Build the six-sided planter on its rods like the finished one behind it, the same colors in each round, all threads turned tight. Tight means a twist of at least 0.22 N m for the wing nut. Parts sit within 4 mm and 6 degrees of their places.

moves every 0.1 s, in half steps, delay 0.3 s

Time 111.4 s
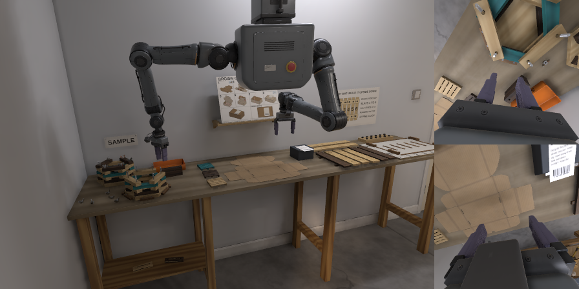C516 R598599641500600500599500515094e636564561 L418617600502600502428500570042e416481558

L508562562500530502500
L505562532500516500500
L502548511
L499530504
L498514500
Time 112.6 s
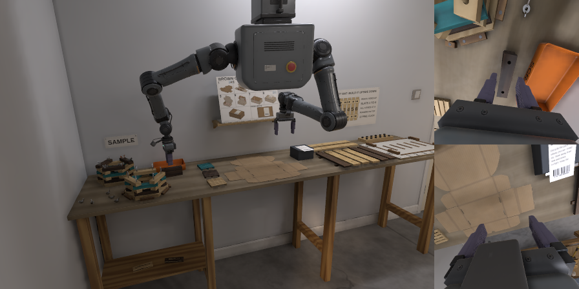C516 R598599641500600500599500515094e636564561 L421633625500600500463500593042e420512572

L500540498
L498526501
L500514498500500502478
L498506500
L500502500500500500500
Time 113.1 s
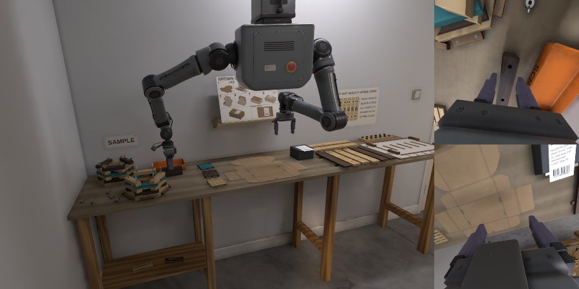C516 R598599641500600500599500515094e636564561 L421641625500600500464500593042e422517574

hold
L500500500
hold
hold
hold
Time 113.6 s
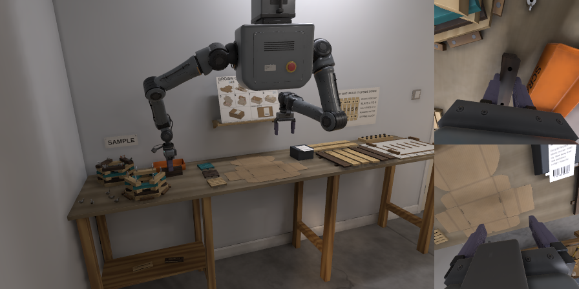C516 R598599641500600500599500515094e636564561 L421643625500600500464500593029e422518575

L500488500
L500470500
L498444500
L495420497500498500500
L481406483500490500500
L468406463500480498500
L448428442500466498500
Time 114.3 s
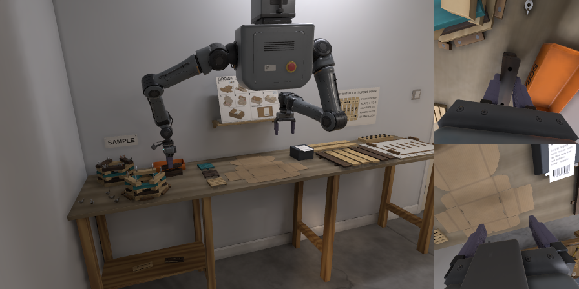C516 R598599641500600500599500515094e636564561 L422637625500600500464500593029e420513573

L431456426498456500500
L425480416498452500500
L422494415500450498500
L418500414502448500500
L420500415500450500500
